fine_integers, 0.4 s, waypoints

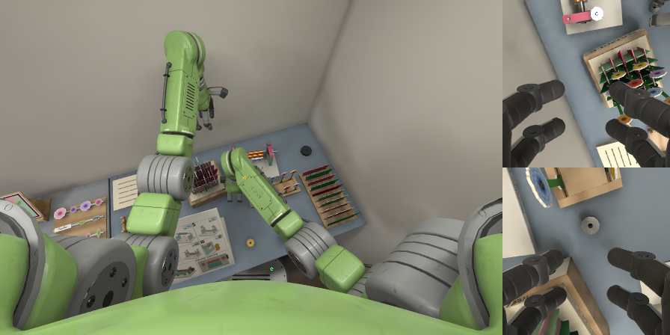R 407 67 107, 3 9 -100, -100 -3 -3, 36, tips 18 -26 147, 18 26 147, -18 26 147, -18 -26 147. L 579 159 335, 0 0 -100, -100 2 0, 36, tips 18 26 147, 18 -26 147, -18 -26 146, -18 26 147. Base. Head 0 62. Camera 98 1 895, 47 0 -88, 0 -100 0
40710,6729,10671,-21978,21268,579,3551,1828,-2589,14687,1842,2562,14653,-1842,2610,14691,-1842,-2606,14666,57937,15941,33462,-21949,22457,17,3589,1839,2606,14680,1842,-2583,14688,-1842,-2626,14648,-1842,2575,14674,0,0,0,-4,10813

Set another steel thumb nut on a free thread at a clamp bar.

41100,6580,3796,-17725,25262,617,3509,1827,-2545,14682,1842,2536,14648,-1842,2645,14679,-1842,-2615,14661,57970,15946,33445,-21951,22458,19,3594,1839,2615,14678,1842,-2557,14685,-1842,-2580,14656,-1842,2583,14668,2,-16,1,-4,10813
